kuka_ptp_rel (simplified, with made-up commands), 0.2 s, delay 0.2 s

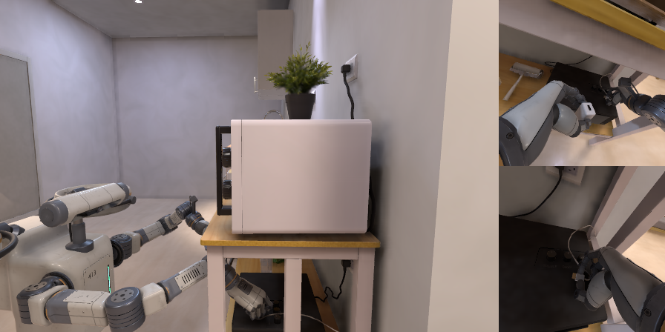R joints 95 11 -85 68 -125 73 -96, 617 21 501, 15 26 -95, 95 -31 6, 3, tips 17 32 107, 24 56 110, 6 45 63, -10 42 57, -22 42 51. L joints 87 78 -54 125 85 -65 98, 444 169 631, 28 -75 -60, -90 -42 12, 24, tips 15 -26 124, 23 -65 125, 6 -65 125, -10 -43 56, -22 -42 51. Torso joints 18. Camera 720 -820 1067, -15 98 -12, 99 15 0

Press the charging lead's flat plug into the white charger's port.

R: PTP_REL {A1 0.05, A2 0.17, A3 -0.13, A4 0.48, A5 -0.34, A6 -0.04, A7 0.22}
R: GRIP(0.0)
L: GRIP(9.4)
